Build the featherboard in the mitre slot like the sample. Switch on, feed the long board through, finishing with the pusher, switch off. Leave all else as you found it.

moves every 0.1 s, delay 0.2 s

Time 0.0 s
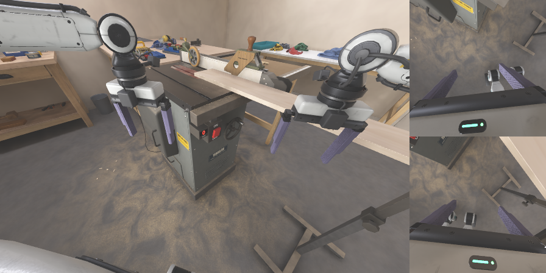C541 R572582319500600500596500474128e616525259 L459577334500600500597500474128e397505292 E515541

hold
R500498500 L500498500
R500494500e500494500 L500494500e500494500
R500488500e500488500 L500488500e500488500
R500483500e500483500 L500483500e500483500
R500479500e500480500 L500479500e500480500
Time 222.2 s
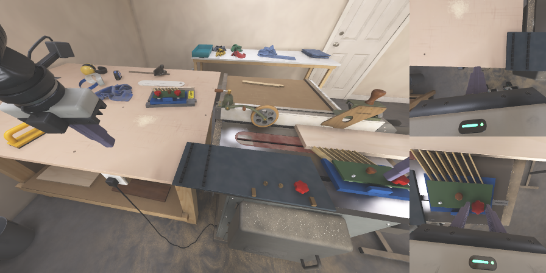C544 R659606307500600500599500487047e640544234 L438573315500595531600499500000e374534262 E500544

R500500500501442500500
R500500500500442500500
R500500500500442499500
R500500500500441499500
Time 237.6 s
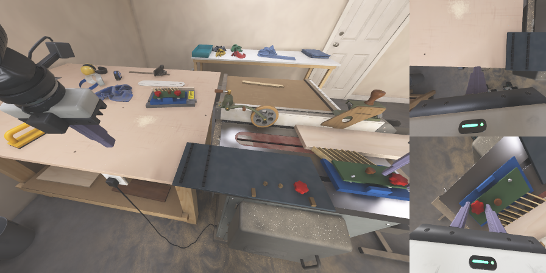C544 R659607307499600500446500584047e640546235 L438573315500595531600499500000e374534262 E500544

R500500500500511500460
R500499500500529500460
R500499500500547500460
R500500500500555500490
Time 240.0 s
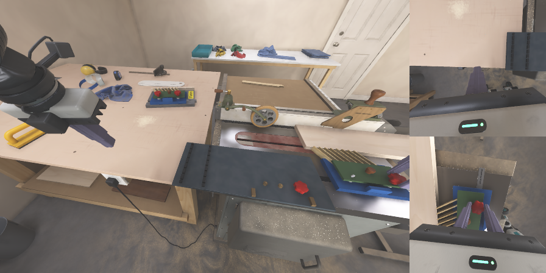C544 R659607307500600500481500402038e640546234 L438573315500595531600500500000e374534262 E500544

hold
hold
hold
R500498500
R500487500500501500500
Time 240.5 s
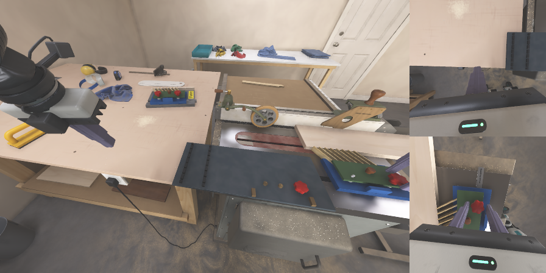C544 R659606307500600500480500402052e640546234 L438573315500595531600499500000e374534262 E500544

R497476500500498500500
R486477499500485500500
R474485499500470500500
R464493498500458500500
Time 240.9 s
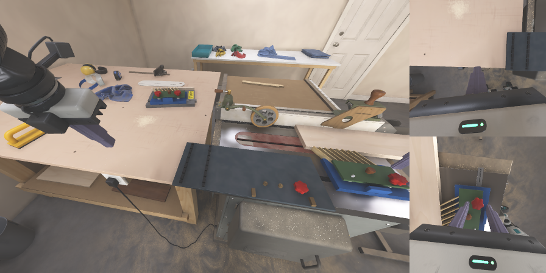C544 R658599307499600500482500402052e640546235 L438573315500595531600499500000e374534262 E500544

R457498497500451500500
R454500497500449500500
R454501498500449501500
R454500498500449501500
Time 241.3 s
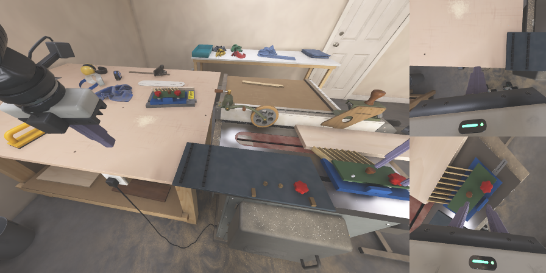C544 R641597306500600500546500411052e640542232 L438573315500595531600499500000e374534262 E500544

R454500498500449501500
R454500498500449501500e499511510
R454500497500449500500
R455500498500449500500
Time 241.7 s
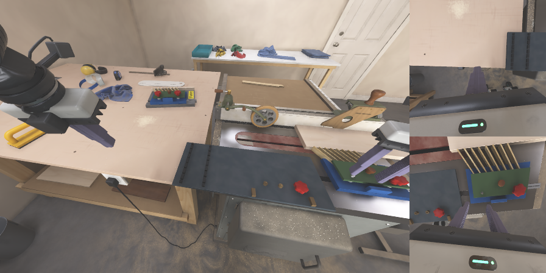C544 R621597305500600500595500469052e640543233 L438573315500595531600499500000e374534262 E500544

R455500498500449501500
R455500498500449501500e493518524
R455500498500450500500e492510527
R457500498500452500500e492505526
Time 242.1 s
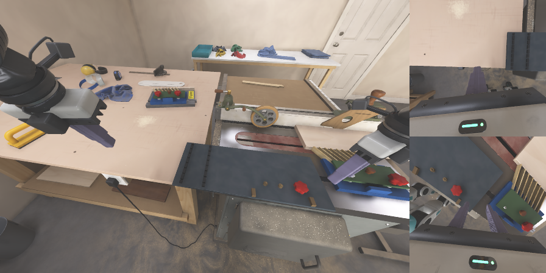C544 R601597304500600501589500545052e638551240 L438573315500595531600500500000e374534262 E500544

R462501498500457500500e492499524
R476508498499472500500e496496512
R489514499500488501500e499499502
R496511500500497501500e501500498
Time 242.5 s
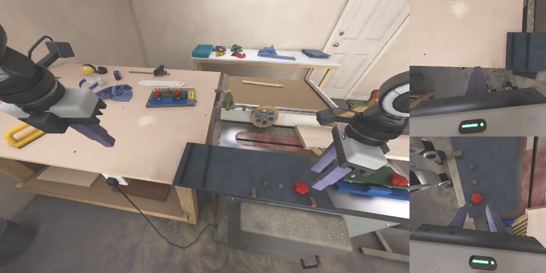C544 R583597303501600501541499591052e635553252 L438573315500595531600499500000e374534262 E500544

Re501500498
hold
hold
hold
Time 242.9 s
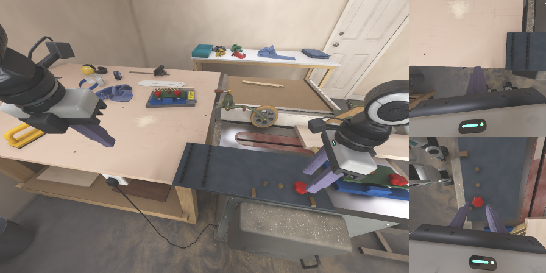C544 R582601302500600500535500594052e635553252 L438573315500595531600499500000e374534262 E500544

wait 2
R500514501e500509499 L500501500e501506501
R500526501
R500528501
R501523500
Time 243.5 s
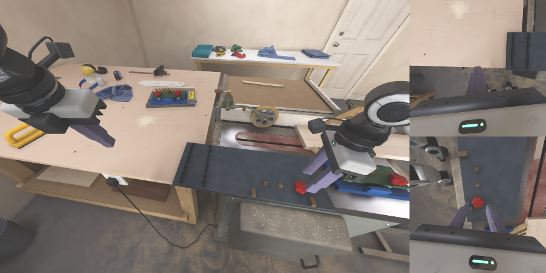C544 R582602303500600500536500593052e635554252 L438572315500595531600499500000e374534262 E500544

R501514499
R500505500
hold
hold
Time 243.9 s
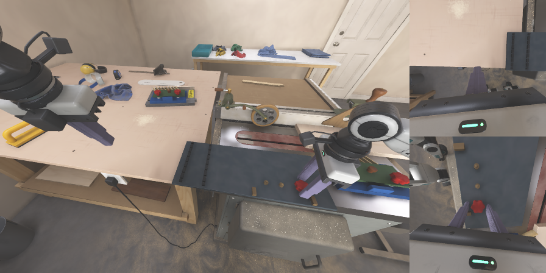C544 R582611303500600500536500593052e635555250 L438571315500595531600499500000e375534262 E500544

hold
hold
R500499500
R500498500
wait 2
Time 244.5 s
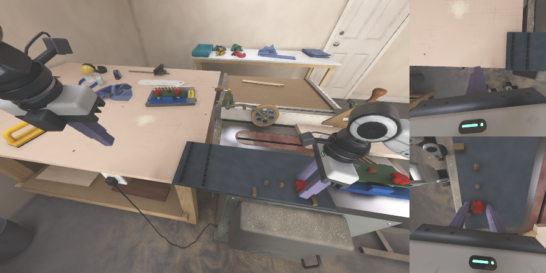C544 R582611303500600500536500593052e635555250 L438571315500595531600499500000e375534262 E500544

hold
R500500500500500500460
R500500500500500500460
R500500500500500500460
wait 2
R500500500500500500462
hold
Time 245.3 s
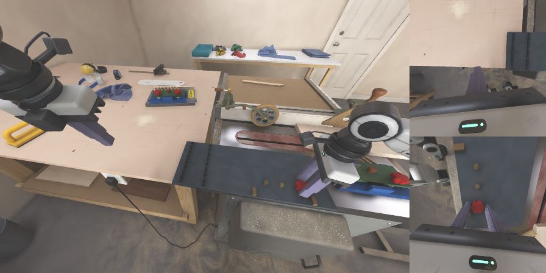C544 R582611303500600500536500593046e635555251 L438571315500595531600499500000e375534262 E500544

hold
R500493500
R500480500
R502471501
R506468501
R514473502499489500500
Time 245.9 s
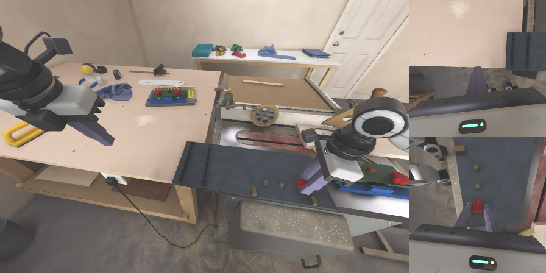C544 R582607303500600500536500593037e635554251 L438571315500595531600499500000e375534262 E500544

R525482504499471500500
R534492506500458500500
R541497508501453500500
R544500508501451500500
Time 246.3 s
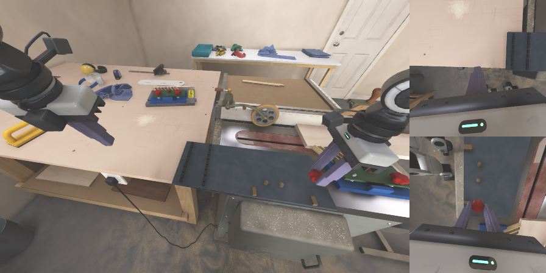C544 R586596304500600500523500597037e636551250 L438571315500595531600499500000e375534262 E500544

R545500508501451499500
R545500508501451499500
R545500508500450499500
R542501508500452499500
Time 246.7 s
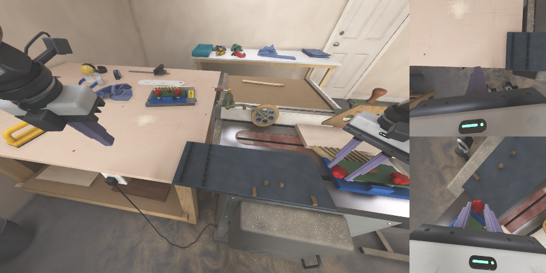C544 R607595307499600500447500585037e638547242 L438571315500595531600499500000e375534262 E500544

R538501507501456500500
R529505505501467500500
R515513502500483499500
R505514501500494499500
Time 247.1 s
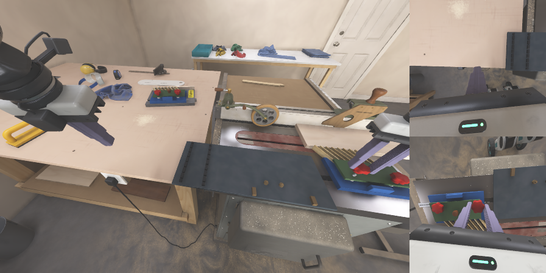C544 R625595311499600500405499530037e639545239 L438571315500595531600499500000e375534262 E500544

hold
R500501500
hold
hold
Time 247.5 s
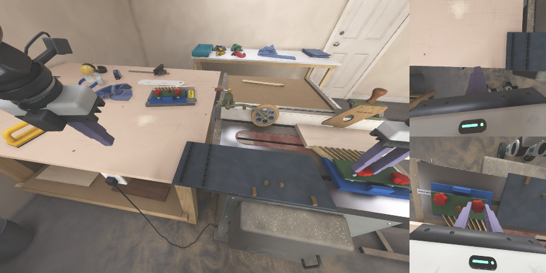C544 R629600311500600500401500515037e639545238 L438571315500595531600499500000e375534262 E500544

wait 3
R500503501
R500507501
R499508500
R500506500
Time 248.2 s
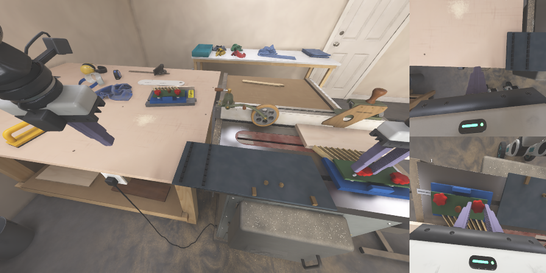C544 R629600311500600500401500515037e639546238 L438571315500595531600499500000e375534262 E500544

R500505500
R500505500
R500504500500504500500
R500503500500511500500
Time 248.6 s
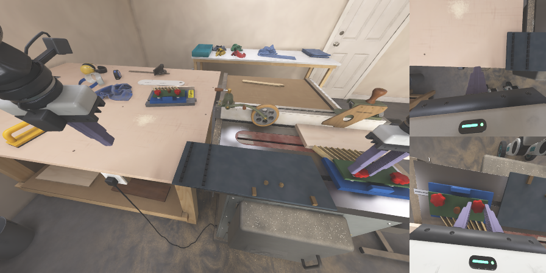C544 R629603312500600500401500515037e639546238 L438571315500595531600499500000e375534262 E500544

R500503500500529500500
R499503500500547500500
R499503500500556500500
R499503500500558500500
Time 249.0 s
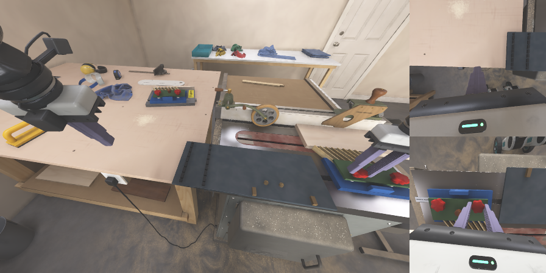C544 R630603312500600500406500535037e639546238 L438571315500595531600499500000e375534262 E500544

R499503500500558500500
R499503500500558500500
R499503500500558500500
R499503501500558500500
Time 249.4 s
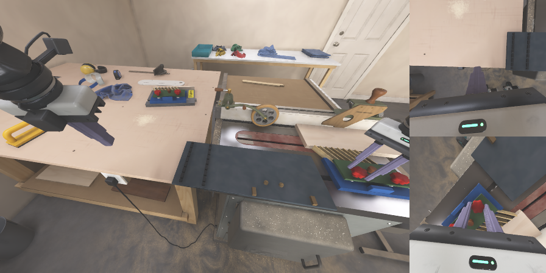C544 R630603312500600500455500589037e639546238 L438571315500595531600499500000e375534262 E500544

R499503501500558501500
R499503501500558501500
R499503501500558500500e501497501
R499503501500558500500
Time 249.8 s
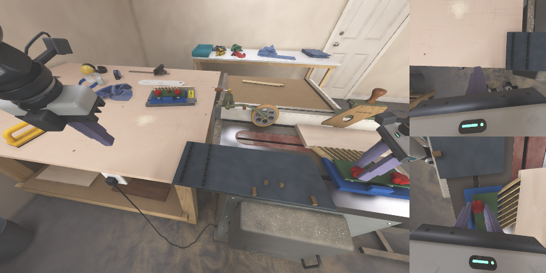C544 R630603312500600500549500587037e639546238 L438571315500595531600499500000e375534262 E500544

R499503502500558501500
R499503502500558500500
R499503501500558500500
R500503501501558500500
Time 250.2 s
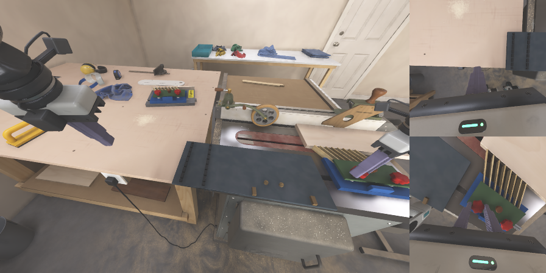C544 R630603311500600500598500519037e639545238 L438571315500595531600499500000e375534263 E500544

R500503501501558500500
R500503501500558500500
R500503501500558500500
R500503501501558500500
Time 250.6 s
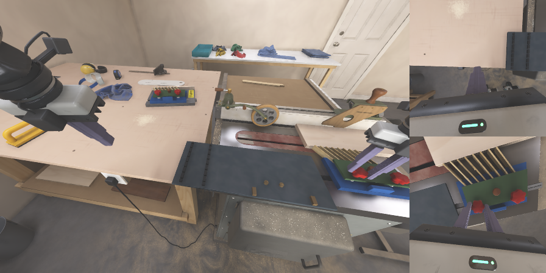C544 R629603311500600500578500438037e640546238 L438571315500595531600499500000e375534262 E500544

R500503501500558500500
R501503501500558500500
R501503500501559500500
R501503500500559500500
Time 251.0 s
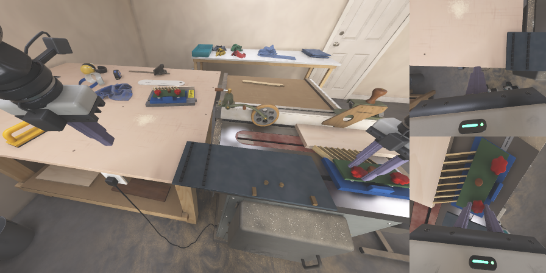C544 R629603312500600500503500400037e639546238 L438571315500595531600499500000e375534262 E500544

R500503500500558500500
R500503500500554500500
R500503500500534500500
hold
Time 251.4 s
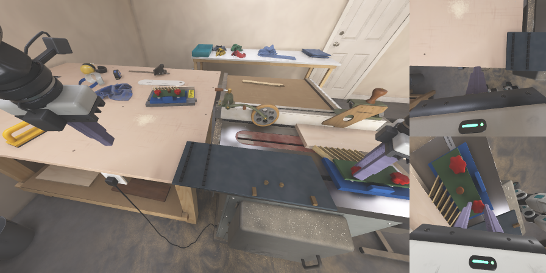C544 R629603312500600500433500426037e639546238 L438571315500595531600499500000e375534262 E500544

R500503499500502500500
R500503499500501500500
hold
R500503499500500500510
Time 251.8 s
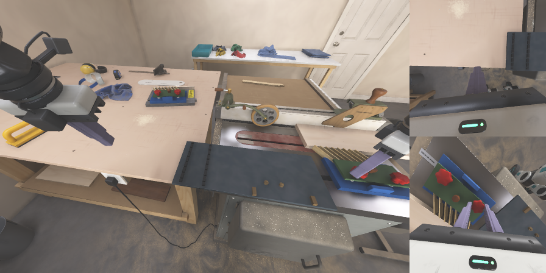C544 R629603312500600500409500458037e639546238 L438571315500595531600499500000e375534262 E500544

R500503499500496500500
R500503499500489500500
R500503500501470500500
R500500501501452500500
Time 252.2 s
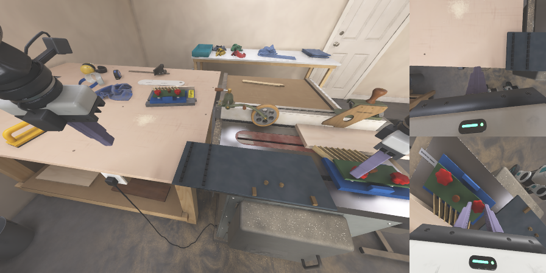C544 R629603312500600500409500458037e639546238 L438571315500595531600499500000e375534262 E500544

R500499500500444500500
R500500500500442500500
R500501500500441500500e501497499
R500500500500441500500
